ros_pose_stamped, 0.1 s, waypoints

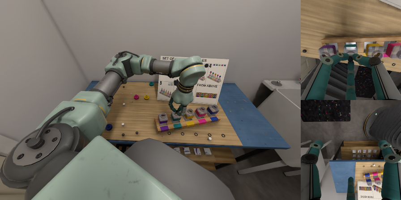R 334 -421 278, 0 0 -100, 0 100 0, 142, tips 0 -82 147, 71 41 147, -71 41 147. L 435 91 134, 0 0 -100, 95 -32 0, 11, tips 0 13 146, 13 -7 146, -12 -7 146. Base. Head 32 47. Camera 92 41 557, 57 37 -73, 54 -84 0
right_pose: {position: {x: 0.3343, y: -0.4205, z: 0.2783}, orientation: {x: -0.001, y: -1.000, z: -0.001, w: 0.001}}
right_gripper: {position: 0.1421}
right_thumb: {thumb_x: 0.0000, thumb_y: -0.0819, thumb_z: 0.1467}
right_index: {index_x: 0.0707, index_y: 0.0408, index_z: 0.1467}
right_middle: {middle_x: -0.0707, middle_y: 0.0408, middle_z: 0.1467}
left_pose: {position: {x: 0.4353, y: 0.0906, z: 0.1337}, orientation: {x: -0.811, y: -0.585, z: 0.002, w: 0.001}}
left_gripper: {position: 0.0110}
left_thumb: {thumb_x: 0.0000, thumb_y: 0.0127, thumb_z: 0.1461}
left_index: {index_x: 0.0126, index_y: -0.0070, index_z: 0.1460}
left_middle: {middle_x: -0.0116, middle_y: -0.0067, middle_z: 0.1461}
base: {forward: 0.0000, left: 0.0000, turn_left: 0.000}
head: {pan: 0.565, tilt: 0.820}

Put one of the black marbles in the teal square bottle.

right_pose: {position: {x: 0.3342, y: -0.4203, z: 0.2783}, orientation: {x: -0.001, y: -1.000, z: -0.001, w: 0.001}}
left_pose: {position: {x: 0.4326, y: 0.0948, z: 0.1537}, orientation: {x: -0.813, y: -0.583, z: 0.001, w: 0.003}}
left_gripper: {position: 0.0196}
left_thumb: {thumb_x: 0.0000, thumb_y: 0.0175, thumb_z: 0.1464}
left_index: {index_x: 0.0168, index_y: -0.0095, index_z: 0.1465}
left_middle: {middle_x: -0.0157, middle_y: -0.0091, middle_z: 0.1466}
base: {forward: -0.0004, left: -0.0005, turn_left: 0.000}
head: {pan: 0.560, tilt: 0.820}
